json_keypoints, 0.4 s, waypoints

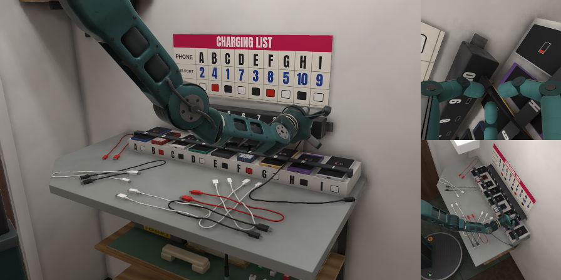R 725 33 130, 80 29 -52, -49 -18 -85, 23, tips 0 -19 136, 17 10 137, -17 10 136. Base. Camera -127 -645 491, 57 76 -33, 79 -61 -3
{"arm": {"points": [629.2, -1.5, 192.7, 735.8, 37.0, 147.9, 714.7, 29.2, 111.5], "thumb": [0.0, -19.3, 136.5], "index": [17.1, 9.9, 136.6], "middle": [-17.4, 10.0, 136.4]}, "base": [0.0, 0.0, 0.000]}

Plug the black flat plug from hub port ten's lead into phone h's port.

{"arm": {"points": [626.8, -1.6, 197.5, 733.0, 36.6, 151.6, 711.9, 28.8, 115.8], "thumb": [0.0, -18.5, 136.2], "index": [17.8, 10.1, 137.0], "middle": [-16.6, 9.8, 136.6]}, "base": [-0.2, 0.0, 0.001]}
